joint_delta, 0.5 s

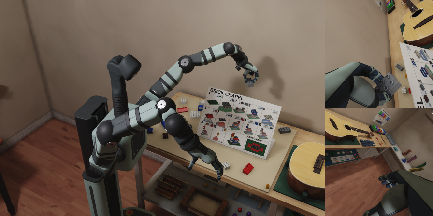R joints 163 21 38 61 73 -48 -62, 519 -271 504, -1 0 -100, 100 8 -1, 81, tips 13 -10 103, 18 89 104, 3 90 105, -11 90 102. L joints 148 41 15 41 59 -39 -67, 531 590 363, -1 1 -100, -91 -42 1, 25, tips 11 -20 104, 19 -58 105, 5 -58 105, -9 -36 47. Torso joints 698. Base. Camera 705 -1069 1335, -31 75 -58, 93 37 -2

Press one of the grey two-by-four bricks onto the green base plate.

R502502501503501501501500 L504502501504502503499485t505466485i498518494m499517493r500500500 B400505466
